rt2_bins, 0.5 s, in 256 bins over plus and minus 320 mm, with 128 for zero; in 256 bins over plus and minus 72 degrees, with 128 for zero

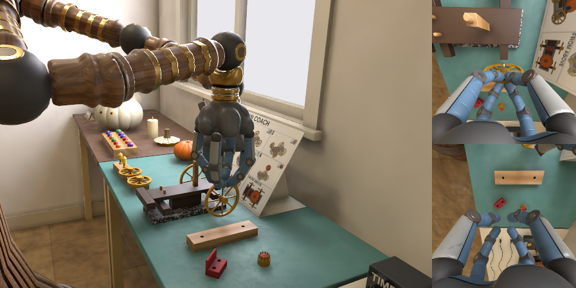R 532 -534 232, 0 0 -100, 75 -66 0, 29, tips 0 -24 179, 24 -1 178, 0 24 179, -25 0 179. L 630 -337 132, 0 4 -100, 64 77 3, 8, tips 0 14 178, 14 1 177, -2 -14 178, -14 -1 178. Base. Camera 196 -1237 546, 39 87 -29, 91 -40 3

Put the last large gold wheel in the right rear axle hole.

0 128 128 128 128 128 128 217 128 128 128 128 128 128 128 128 128 128 128 128 128 128 123 128 128 128 255 128 128 128 128 128 128 128 128 128 128 128 128 128 128 128
